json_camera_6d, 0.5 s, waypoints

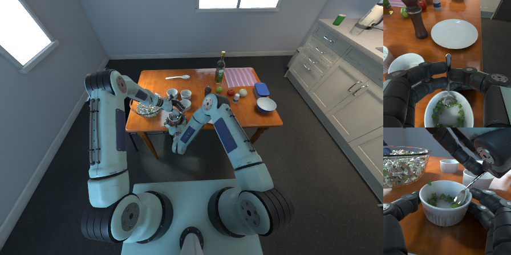R -124 -71 1011, -18 -67 72, 98 -15 11, 85, tips 0 -57 176, 15 52 178, -15 49 178. L -64 -130 975, 76 18 62, 29 76 -58, 0, tips 0 13 159, 15 -8 160, -15 -9 160. Camera 1576, 0 -57 -82
{"right": {"position": [-0.124, -0.071, 1.011], "rotation": [-0.039, -0.724, -0.689, 0.982, -0.154, 0.106], "gripper": 0.085, "thumb": [0.000, -0.057, 0.176], "index": [0.015, 0.052, 0.178], "middle": [-0.015, 0.049, 0.178]}, "left": {"position": [-0.064, -0.130, 0.975], "rotation": [0.581, -0.623, -0.525, 0.292, 0.761, -0.580], "gripper": 0.000, "thumb": [0.000, 0.013, 0.159], "index": [0.015, -0.008, 0.160], "middle": [-0.015, -0.009, 0.160]}}

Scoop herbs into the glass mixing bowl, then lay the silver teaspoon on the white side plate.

{"right": {"position": [-0.124, -0.071, 1.011], "rotation": [-0.039, -0.725, -0.687, 0.982, -0.154, 0.107], "gripper": 0.070, "thumb": [0.000, -0.047, 0.176], "index": [0.015, 0.044, 0.177], "middle": [-0.015, 0.042, 0.177]}, "left": {"position": [-0.069, -0.113, 0.997], "rotation": [0.822, -0.511, -0.251, 0.304, 0.767, -0.565], "gripper": 0.000, "thumb": [0.000, 0.010, 0.157], "index": [0.015, -0.005, 0.158], "middle": [-0.015, -0.007, 0.159]}}
